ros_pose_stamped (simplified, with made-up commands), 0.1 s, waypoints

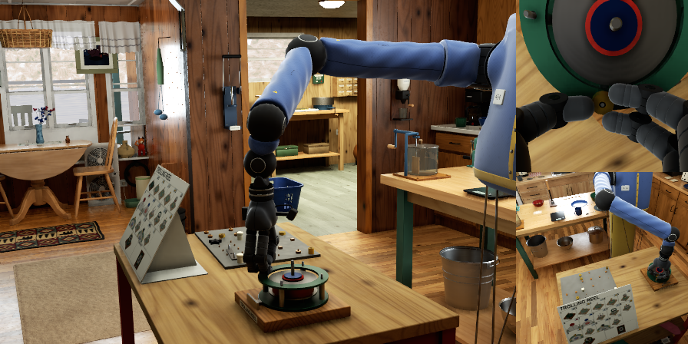R 822 68 932, -2 -3 -100, 47 88 -4, 10, tips 0 -19 158, 15 15 161, -15 11 161. Base. Camera 1013 1394 1396, -13 -98 -17, -99 14 -3
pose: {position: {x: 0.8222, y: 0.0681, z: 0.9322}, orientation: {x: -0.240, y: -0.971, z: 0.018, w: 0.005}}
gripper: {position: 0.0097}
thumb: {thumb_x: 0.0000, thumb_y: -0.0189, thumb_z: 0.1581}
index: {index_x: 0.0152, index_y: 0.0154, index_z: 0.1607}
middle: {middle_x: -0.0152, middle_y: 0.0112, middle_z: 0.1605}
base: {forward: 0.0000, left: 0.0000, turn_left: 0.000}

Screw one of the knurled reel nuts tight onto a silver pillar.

pose: {position: {x: 0.8209, y: 0.0674, z: 0.9309}, orientation: {x: -0.454, y: -0.891, z: 0.015, w: 0.010}}
gripper: {position: 0.0000}
thumb: {thumb_x: 0.0000, thumb_y: -0.0051, thumb_z: 0.1510}
index: {index_x: 0.0152, index_y: 0.0032, index_z: 0.1544}
middle: {middle_x: -0.0152, middle_y: 0.0000, middle_z: 0.1544}
